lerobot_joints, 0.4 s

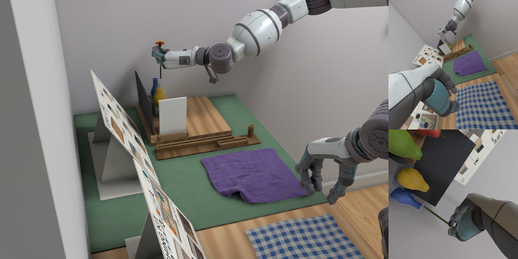R joints 94 45 -100 80 -27 -54 29, 972 -394 256, 66 -75 1, 75 66 0, 0, tips 21 47 154, 30 66 155, 6 66 155. L joints 96 92 -92 129 91 -41 -18, 487 352 235, 0 0 -100, -64 77 0, 23, tips 22 -36 154, 30 -80 155, 6 -80 154. Torso joints 499. Base. Camera 706 1078 807, 8 -85 -51, -100 -10 1
{"right_j1.pos": 93.9, "right_j2.pos": 44.7, "right_j3.pos": -100.3, "right_j4.pos": 79.9, "right_j5.pos": -27.1, "right_j6.pos": -54.0, "right_j7.pos": 29.3, "right_grip.pos": 0, "right_thumb_x.pos": 21.4, "right_thumb_y.pos": 46.8, "right_thumb_z.pos": 153.7, "right_index_x.pos": 30.2, "right_index_y.pos": 66.3, "right_index_z.pos": 154.8, "right_middle_x.pos": 5.7, "right_middle_y.pos": 66.4, "right_middle_z.pos": 154.6, "left_j1.pos": 96.4, "left_j2.pos": 92.1, "left_j3.pos": -92.0, "left_j4.pos": 129.2, "left_j5.pos": 90.7, "left_j6.pos": -41.5, "left_j7.pos": -17.7, "left_grip.pos": 19, "left_thumb_x.pos": 21.6, "left_thumb_y.pos": -36.3, "left_thumb_z.pos": 153.7, "left_index_x.pos": 29.7, "left_index_y.pos": -79.6, "left_index_z.pos": 155.1, "left_middle_x.pos": 5.7, "left_middle_y.pos": -79.6, "left_middle_z.pos": 154.4, "t1.pos": 498.8, "forward.pos": 0.0, "left.pos": 0.0, "turn_left.pos": 0.0}

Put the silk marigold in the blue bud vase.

{"right_j1.pos": 94.6, "right_j2.pos": 43.3, "right_j3.pos": -100.2, "right_j4.pos": 75.4, "right_j5.pos": -27.3, "right_j6.pos": -50.4, "right_j7.pos": 30.5, "right_grip.pos": 0, "right_thumb_x.pos": 21.4, "right_thumb_y.pos": 52.9, "right_thumb_z.pos": 151.4, "right_index_x.pos": 30.0, "right_index_y.pos": 63.4, "right_index_z.pos": 153.6, "right_middle_x.pos": 5.9, "right_middle_y.pos": 64.0, "right_middle_z.pos": 153.5, "left_j1.pos": 96.4, "left_j2.pos": 92.2, "left_j3.pos": -92.0, "left_j4.pos": 129.2, "left_j5.pos": 90.8, "left_j6.pos": -41.5, "left_j7.pos": -17.8, "left_grip.pos": 20, "left_thumb_x.pos": 21.7, "left_thumb_y.pos": -36.2, "left_thumb_z.pos": 153.7, "left_index_x.pos": 29.7, "left_index_y.pos": -79.7, "left_index_z.pos": 155.0, "left_middle_x.pos": 5.7, "left_middle_y.pos": -79.6, "left_middle_z.pos": 154.3, "t1.pos": 498.7, "forward.pos": 0.0, "left.pos": -0.1, "turn_left.pos": 0.0}
